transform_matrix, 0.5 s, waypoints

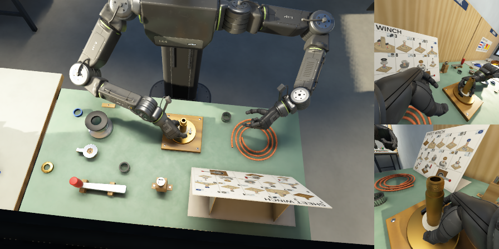R 417 50 821, -32 50 -81, 86 50 -3, 32, tips 13 7 104, 15 66 104, 6 37 56, -8 35 50, -18 34 45. L 397 292 950, -21 -80 -57, -97 26 -1, 25, tips 13 -13 105, 13 -65 106, 6 -37 62, -8 -34 55, -18 -33 50. Camera 840 64 1819, -41 0 -91, -9 100 4
right matrix: -0.386 0.865 -0.321 0.417 0.707 0.501 0.498 0.050 0.592 -0.035 -0.805 0.821; gripper: 0.032; thumb: 0.013 0.007 0.104; index: 0.015 0.066 0.104; middle: 0.006 0.037 0.056; ring: -0.008 0.035 0.050; little: -0.018 0.034 0.045
left matrix: -0.151 -0.966 -0.209 0.397 -0.549 0.258 -0.795 0.292 0.822 -0.006 -0.569 0.950; gripper: 0.025; thumb: 0.013 -0.013 0.105; index: 0.013 -0.065 0.106; middle: 0.006 -0.037 0.062; ring: -0.008 -0.034 0.055; little: -0.018 -0.033 0.050

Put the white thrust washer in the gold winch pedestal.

right matrix: -0.383 0.863 -0.330 0.416 0.710 0.503 0.492 0.050 0.591 -0.046 -0.806 0.818; gripper: 0.046; thumb: 0.013 0.001 0.105; index: 0.011 0.085 0.104; middle: 0.006 0.037 0.061; ring: -0.008 0.035 0.053; little: -0.018 0.034 0.049
left matrix: -0.151 -0.966 -0.209 0.397 -0.549 0.258 -0.795 0.292 0.822 -0.005 -0.570 0.950; gripper: 0.026; index: 0.013 -0.066 0.106; middle: 0.006 -0.037 0.061; ring: -0.008 -0.033 0.055
